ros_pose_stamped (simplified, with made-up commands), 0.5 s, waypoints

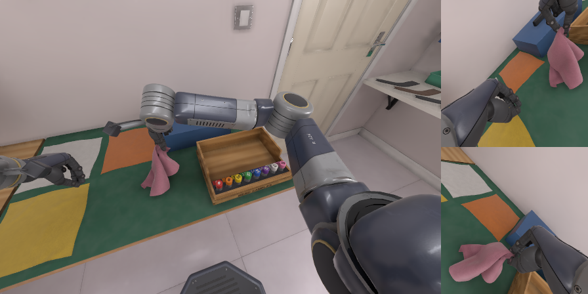R 529 49 167, 0 0 -100, 97 23 0, 0, tips 14 35 125, 25 45 124, 6 48 126, -11 43 56, -22 42 51. L 461 290 158, 0 -1 -100, -98 22 0, 0, tips 16 -44 124, 23 -54 125, 6 -51 125, -10 -41 61, -21 -40 55. Base. Camera 110 -23 552, 66 -21 -72, -31 -95 0
right_pose: {position: {x: 0.5286, y: 0.0488, z: 0.1671}, orientation: {x: 0.621, y: 0.784, z: 0.000, w: 0.001}}
right_gripper: {position: 0.0000}
right_thumb: {thumb_x: 0.0142, thumb_y: 0.0354, thumb_z: 0.1252}
right_index: {index_x: 0.0252, index_y: 0.0453, index_z: 0.1239}
right_middle: {middle_x: 0.0057, middle_y: 0.0481, middle_z: 0.1260}
right_ring: {ring_x: -0.0105, ring_y: 0.0433, ring_z: 0.0555}
right_little: {little_x: -0.0220, little_y: 0.0417, little_z: 0.0510}
left_pose: {position: {x: 0.4613, y: 0.2896, z: 0.1583}, orientation: {x: 0.625, y: -0.780, z: 0.001, w: 0.003}}
left_gripper: {position: 0.0000}
left_thumb: {thumb_x: 0.0157, thumb_y: -0.0437, thumb_z: 0.1240}
left_index: {index_x: 0.0233, index_y: -0.0537, index_z: 0.1254}
left_middle: {middle_x: 0.0058, middle_y: -0.0507, middle_z: 0.1252}
left_ring: {ring_x: -0.0103, ring_y: -0.0410, ring_z: 0.0609}
left_little: {little_x: -0.0213, little_y: -0.0401, little_z: 0.0550}
base: {forward: 0.0000, left: 0.0000, turn_left: 0.000}

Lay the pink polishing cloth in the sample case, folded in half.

right_pose: {position: {x: 0.5534, y: 0.0204, z: 0.1398}, orientation: {x: 0.573, y: 0.820, z: 0.000, w: -0.001}}
right_thumb: {thumb_x: 0.0188, thumb_y: 0.0679, thumb_z: 0.1112}
right_index: {index_x: 0.0190, index_y: 0.0352, index_z: 0.1193}
right_middle: {middle_x: 0.0047, middle_y: 0.0338, middle_z: 0.1174}
right_ring: {ring_x: -0.0108, ring_y: 0.0437, ring_z: 0.0552}
right_little: {little_x: -0.0213, little_y: 0.0409, little_z: 0.0513}
left_pose: {position: {x: 0.4612, y: 0.2897, z: 0.1581}, orientation: {x: 0.625, y: -0.780, z: 0.001, w: 0.003}}
left_gripper: {position: 0.0006}
left_thumb: {thumb_x: 0.0151, thumb_y: -0.0475, thumb_z: 0.1226}
left_index: {index_x: 0.0229, index_y: -0.0521, index_z: 0.1248}
left_middle: {middle_x: 0.0064, middle_y: -0.0481, middle_z: 0.1237}
left_ring: {ring_x: -0.0105, ring_y: -0.0411, ring_z: 0.0609}
left_little: {little_x: -0.0209, little_y: -0.0401, little_z: 0.0548}
